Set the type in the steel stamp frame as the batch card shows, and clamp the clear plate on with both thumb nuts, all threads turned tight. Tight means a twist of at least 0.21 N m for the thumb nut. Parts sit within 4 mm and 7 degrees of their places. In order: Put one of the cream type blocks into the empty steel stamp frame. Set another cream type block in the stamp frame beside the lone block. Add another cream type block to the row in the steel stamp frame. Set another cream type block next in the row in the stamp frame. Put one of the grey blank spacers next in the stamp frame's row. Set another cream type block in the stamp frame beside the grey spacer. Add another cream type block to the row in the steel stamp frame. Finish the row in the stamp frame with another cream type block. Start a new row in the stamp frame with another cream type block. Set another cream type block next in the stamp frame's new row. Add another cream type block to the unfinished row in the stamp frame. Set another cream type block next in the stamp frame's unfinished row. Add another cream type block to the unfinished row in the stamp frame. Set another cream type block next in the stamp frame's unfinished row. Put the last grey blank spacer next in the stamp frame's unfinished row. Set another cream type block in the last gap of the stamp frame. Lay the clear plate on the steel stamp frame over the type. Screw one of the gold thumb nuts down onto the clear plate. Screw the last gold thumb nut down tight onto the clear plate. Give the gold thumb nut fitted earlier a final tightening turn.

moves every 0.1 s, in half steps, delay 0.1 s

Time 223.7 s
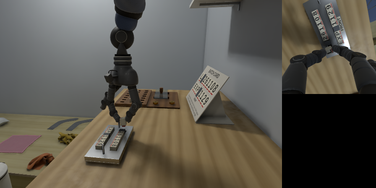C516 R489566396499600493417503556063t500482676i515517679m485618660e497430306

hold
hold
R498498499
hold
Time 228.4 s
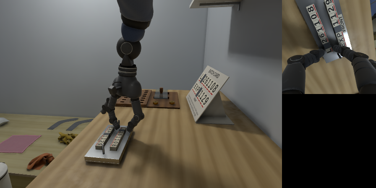C516 R489570395491600502417491556069t500476677i515521678m485615663e492430298

R521442560499494497500m500490507e522504541
R533462584499490497500m500488508
R538486598499490497500m500488508
R540498605499490497500m500488507
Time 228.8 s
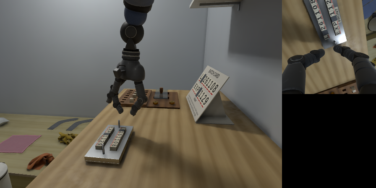C516 R495560408492600502415492552062t500476677i515522678m485601672e499430311

R536500603499488497500m500489505
R537496601499488497500m500488503
R536494599502488496500m500490501
R536496599502488496500m500487500
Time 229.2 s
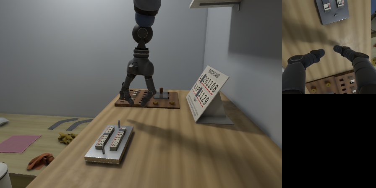C516 R503561430493600500411493544055t500476677i515522678m485586678e507428334

R537496599502488496500m500489500
R537496599502488496500m500488500
R537498599502490496500m500488500
R537496599500490496500m500488500e509494610
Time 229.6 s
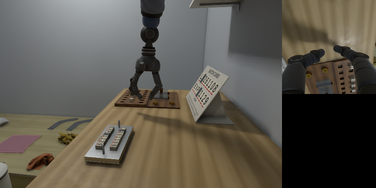C516 R512561451494600500407494536048t500476677i515522678m485572678e511428355

R537496599500488496500m500488500e504490612
R537494601502488494500m500488500e501488610
R536496597502490494500m500488500
R538496598502490496500m500488500
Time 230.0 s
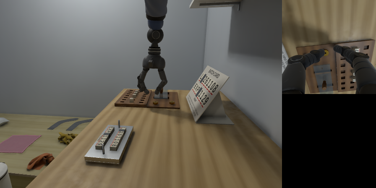C516 R520561473496600500404497529041t500476677i515522678m485558678e511426378

R537498599500488496500m500488500
R537498601500488496500m500488500
R536496599502488496500m500488500
R532496586502490496500m500488500e473504603
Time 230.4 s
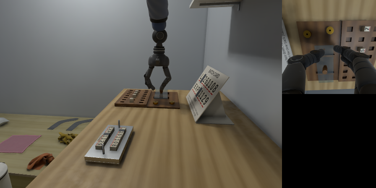C516 R529561494498600499402498520034t500476677i515522678m485544678e507427401

R528496574502492494500m500488500
R522494558502494496500m500488500
R513496538502496496500m500488500
R506494517t500502500i500499500m500500499
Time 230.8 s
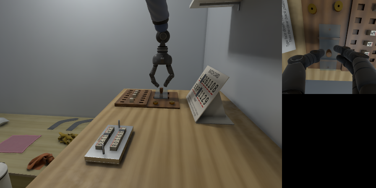C516 R535561509499600499401499515027t500476677i515522678m485530678e503427416

R500496504t500506498i500496499m500499499
R499496497t500501500i500499500m500499500
R497496497500500500500t500498500i500501500m500494500
hold
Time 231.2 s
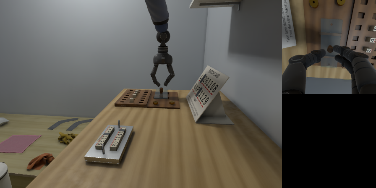C516 R536561511500600500401500514021t500480676i515520678m485527678e503427416

Rm500496500
hold
hold
R497494497
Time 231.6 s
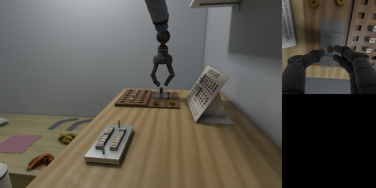C516 R536561511500600500401500514023t500476676i515522678m485522678e503427416

hold
R497494497
hold
hold
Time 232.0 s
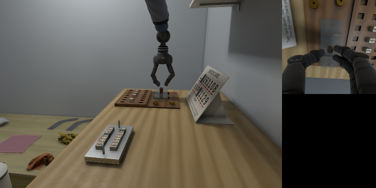C516 R536561510500600500401500514023t500476676i515522678m485522678e503427416

hold
R498506499t500498500i500502500m500502500
R498514499
R496518498
R497518497
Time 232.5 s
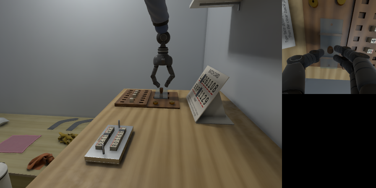C516 R536564511500600500401500514027t500475676i515523678m485524678e503429417

R497518497
R498516499
R496512498
R496508498
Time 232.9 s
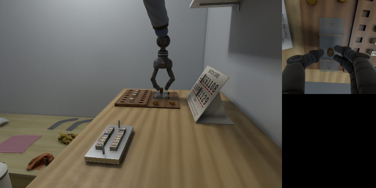C516 R536568511500600500401500514027t500474676i515524678m485524678e502431418

hold
hold
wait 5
Rt500505500i500495500m500496500
hold
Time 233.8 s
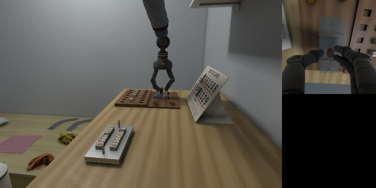C516 R536569511500600500401500514026t500475676i515523678m485524678e502431418

Rm500496500
Rt500505500i500495500m500496500
Rt500505500i500495500m500496500
Ri500495500m500496500
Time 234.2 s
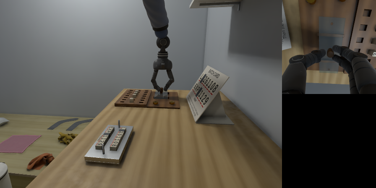C516 R536569511500600500401500514014t500482676i515517678m485519678e502431418

Rt500505500i500495500m500495500
Rt500501500i500499500m500499500
Rt500506497i500496498m500496498
Rt500511495i500492497m500492497
Rt500515493i500489495m500488495
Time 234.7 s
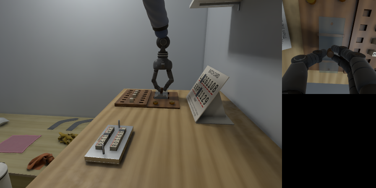C516 R536569511500600500401500514009t500484676i515514678m485517678e502431418

hold
Rt500514494i500490496
Rm500488496
Ri500491497
hold
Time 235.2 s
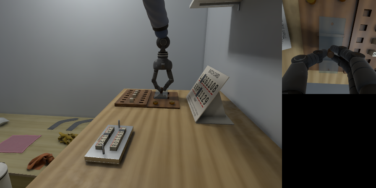C516 R536569511500600500401500514007t500485676i515512677m485517678e502431418

hold
R496482498
R496470494
R487462473
R477462445e519478447
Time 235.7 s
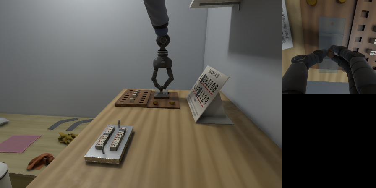C516 R535565509500600500401500515007t500485676i515512677m485517678e503429414

R468470420
R460480406
R458486401
R459488404
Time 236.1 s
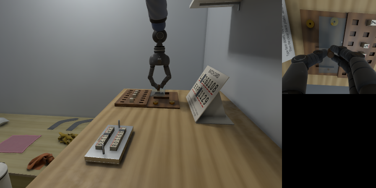C516 R527560491501600501401501514007t500485676i515512677m485517678e509426393

R460490402
R458490401
R458488401e507502408
R458488401499502502500e505500409
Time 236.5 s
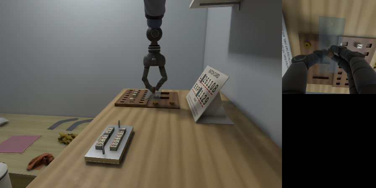C516 R519559470501600500401501514007t500485676i515512677m485517678e511426371

R460488402
R458490401
R458490401
R459488404
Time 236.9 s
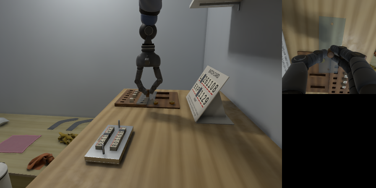C516 R511557450501600501401501515007t500485676i515512677m485517678e510428350

R459488404
R458490401
R460488402e475514403
R459488404m500487495e471514402
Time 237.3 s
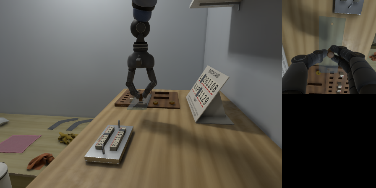C516 R502555429501600500401501515007t500485676i515512677m485517678e506430328

R457488403e466512402
R458490401e462508402
R460490402e456510400
R460488402e452506405
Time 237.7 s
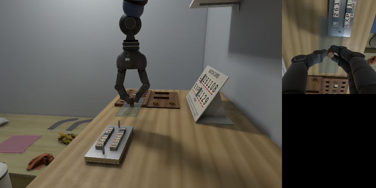C516 R494554409501600501401500515007t500485676i515512677m485517678e497432307

R459488404e448504405
R459490404e442502403
R463490411e442502414
R468492424e449494428
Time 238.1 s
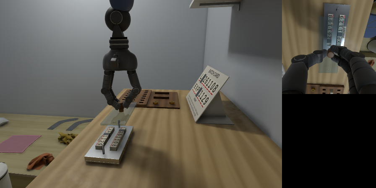C516 R486552389500600500401500515007t500485676i515512677m485517678e485432286

R476492443e464478451
R483494461e481460473
R490496481e493470491
Re499488497
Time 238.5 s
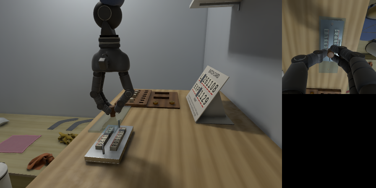C516 R482551380500600500401500515007t500485676i515512677m485517678e480427279

hold
hold
hold
R497496501500502500500
R496504500499500502500
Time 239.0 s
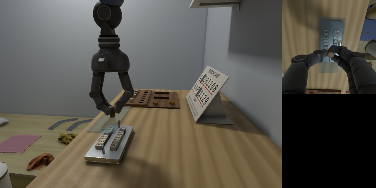C516 R482551380500600500401500516007t500485676i515512677m485517678e480426279

R493520501501498507500
R493530501
R497532501
R498528499e503512503
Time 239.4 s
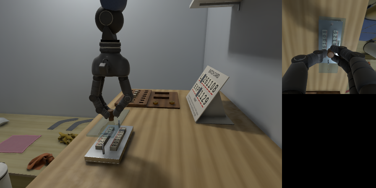C516 R481556380497600501401497515007t500485676i515512677m485517678e481427281

R497522501502500501500
R497512501
hold
hold
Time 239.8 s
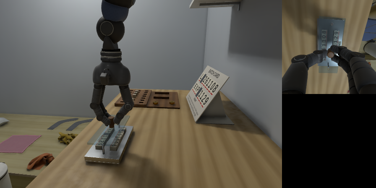C516 R481561380496600501401496515007t500485676i515512677m485517678e481428281

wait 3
R499498502
Rt500513495m500486494
hold
hold
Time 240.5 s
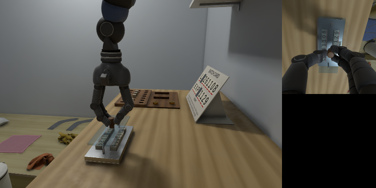C516 R482561380496600502401496515007t500485676i515512677m485517678e481429281

R497500501
R497504503
R498506504498498499500
R499506502
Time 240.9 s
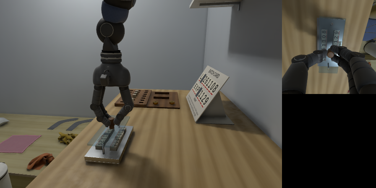C516 R481562380496600501401496515007t500485676i515512677m485517678e482429282

R497508501500500500500
R497496501
hold
hold
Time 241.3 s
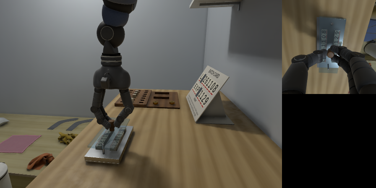C516 R482562380496600501401496514007t500485676i515512677m485516677e482428282

hold
hold
hold
R502484501
R502470501
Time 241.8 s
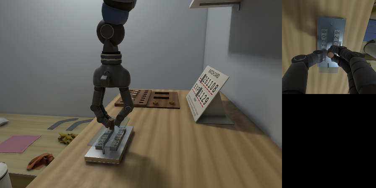C516 R482561380496600501401496514007t500485676i515512677m485516677e482428282

R501464498
R503464499e491496490
R503464499e491500490
R502466501e499480497
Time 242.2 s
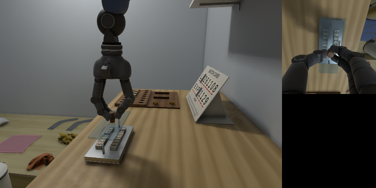C516 R483554380496600501401496514007t500485676i515512677m485516677e480426280

R500478500
hold
hold
hold
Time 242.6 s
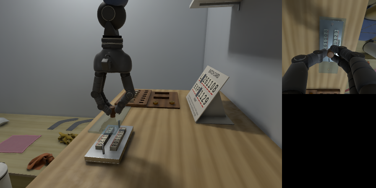C516 R483552380496600501401496514007t500485676i515512677m485516677e480424280

R498498499
hold
R498498499
R498498499
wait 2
R491510501499498497500
R484524502498498495500
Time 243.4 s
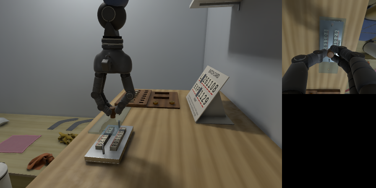C516 R483553380497600501401497514007t500485676i515512677m485516677e481424280

R488530504
R495530502498500499500
R500524500e507510509
R498516499e501514503
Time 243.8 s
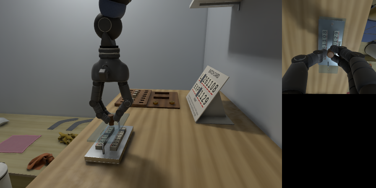C516 R481560380498600499401499514007t500485676i515512677m485516677e484425284

R496506500e502504501
R497500501e502500501
hold
hold
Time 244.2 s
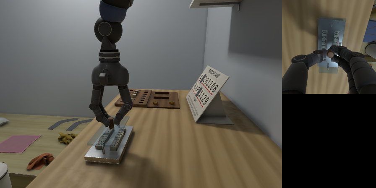C516 R481561380498600500401498514007t500485676i515512677m485516677e484425284

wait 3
R499496502
hold
hold
R497496501
hold
R497498501
R497502501
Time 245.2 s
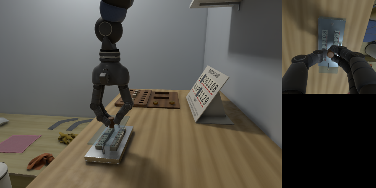C516 R481561380498600500401498514007t500485676i515512677m485516677e484425284

R497506501
R497508501
R497508501
R498508499
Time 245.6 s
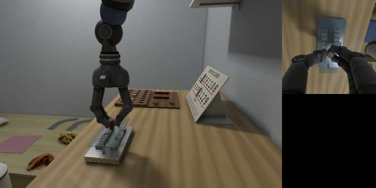C516 R481563380498600500401498514007t500485676i515512677m485516677e485425285

R498506499
R497506501
R497506501i500493497
R497506501
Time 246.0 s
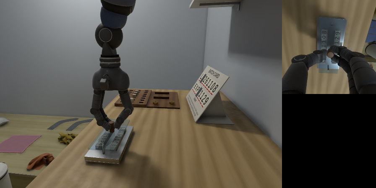C516 R481565380498600500401499514007t500485676i515512677m485516677e485425286

R498504499e499508497
R498496499e498502499
Re501496503
R497498501
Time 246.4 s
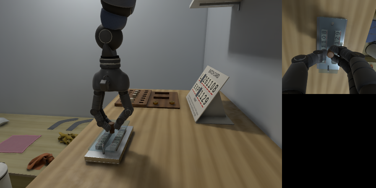C516 R481565380498600500401499514007t500485676i515512677m485516677e486425287

hold
hold
hold
hold
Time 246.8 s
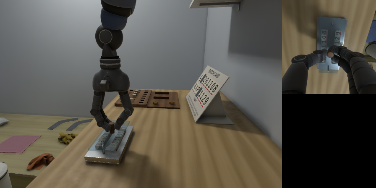C516 R481565380498600500401499514007t500485676i515512677m485516677e486425287

R498496499501502498500
R499494497
R497496497
R496500498
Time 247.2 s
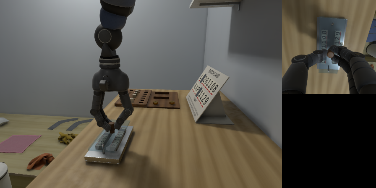C516 R481565380499600500401499515007t500485676i515512677m485516677e485425286

R497504501
R499504502
R498496499
hold
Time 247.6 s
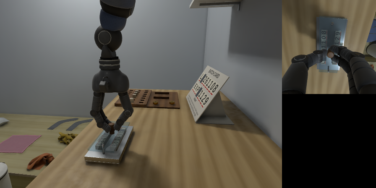C516 R481566380499600500401499515007t500485676i515512677m485516677e485425286

hold
hold
hold
hold
R499496502
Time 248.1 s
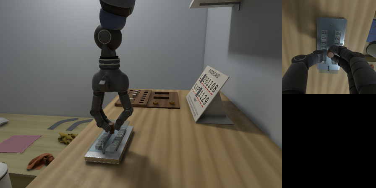C516 R481566380499600500401499515007t500485676i515512677m485516677e485425286

R499494502500498500500
R498494504
R497498501
R497502501
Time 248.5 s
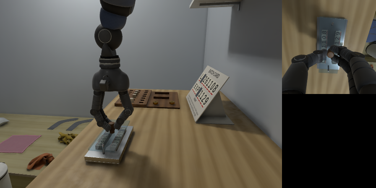C516 R481565380499600500401499514007t500485676i515512677m485516677e485425286

R497504501
R499504502
hold
hold
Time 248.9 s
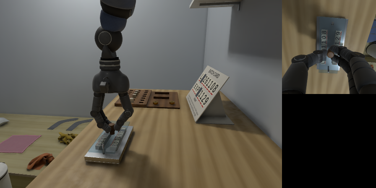C516 R481566380499600500401499514007t500485676i515512677m485516677e486425287

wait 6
Rt500508497i500496499m500492497
Rt500501500i500499500m500499500
Rt500499500i500501500m500501500
Rt500497500i500503500m500502500
Rt500496500i500504500m500504500
R497494501t500492500i500510500m500507500
R500476504t500492500i500512500m500510500
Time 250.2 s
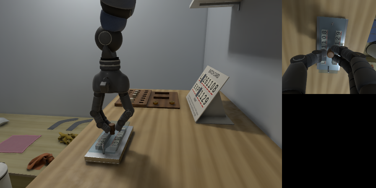C516 R482566380499600500401499514016t500480676i515517678m485521678e486425287

R503458514m500506500
R518464546i500504500m500501500e520502532
R533482578e543512569
R542498599t500499500e556516596
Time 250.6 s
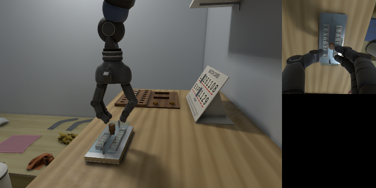C516 R485560389499600500401499514029t500474676i515526678m485526678e490425293

R543504602e554512600
R542504599e548512599
R541502596500502500500e543512597
R539502596
